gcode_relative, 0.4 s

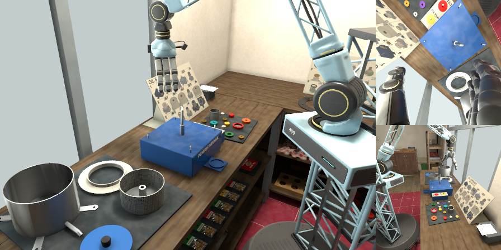R 577 -436 342, 0 0 -100, 0 100 0, 152, tips 0 -92 176, 30 90 178, 0 90 178, -30 90 178. Base. Camera 777 763 755, -22 -86 -46, -97 24 1

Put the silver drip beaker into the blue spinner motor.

G91 G1 X-1.0 Y-1.3 Z-0.2
M100 (base) 0.4 0.0 -7.5
